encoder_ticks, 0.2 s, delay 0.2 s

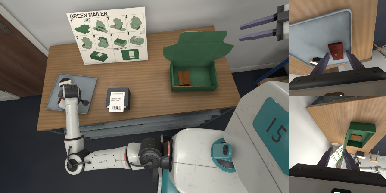R joints 110 35 -84 54 -45 81 -63, 610 -129 268, 18 76 -62, -98 10 -16, 49. L joints 127 111 -110 98 -134 93 66, 277 764 25, 6 57 -82, -99 11 0, 72. Torso joints 194. Base. Camera 46 234 819, 35 9 -93, 11 -99 -5
3298,2448,1087,2665,1531,2969,1336,49,3493,3306,791,3162,527,3106,2797,72,194,0,0,2048

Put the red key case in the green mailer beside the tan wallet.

3298,2449,1087,2666,1531,2969,1336,49,3493,3301,808,3161,531,3120,2789,38,194,0,0,2048
